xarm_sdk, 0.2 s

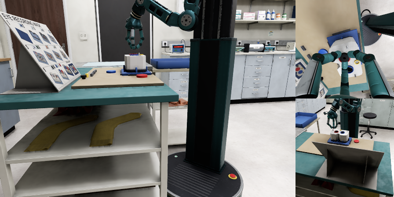R 154 -358 1015, 1 0 -100, 1 100 0, 19, tips 0 -19 152, 15 9 152, -15 9 152. Base. Camera 1046 402 1014, -77 -58 -26, -60 80 -1
arm.set_servo_cartesian([154.3, -357.7, 1015.5, 179.8, 0.7, 179.3])
arm.set_gripper_position(108)
arm.move_thumb(0.0, -18.9, 151.5)
arm.move_index(14.8, 8.5, 151.8)
arm.move_middle(-14.9, 8.6, 151.8)
base.move(0.0, 0.0, 0.0)

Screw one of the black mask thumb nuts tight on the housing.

arm.set_servo_cartesian([138.5, -355.9, 1007.4, 179.8, 0.3, 179.3])
arm.set_gripper_position(25)
arm.move_thumb(0.0, -7.9, 146.5)
arm.move_index(-0.7, -0.2, 143.3)
arm.move_middle(0.6, -0.1, 143.3)
base.move(0.1, 0.0, 0.0)
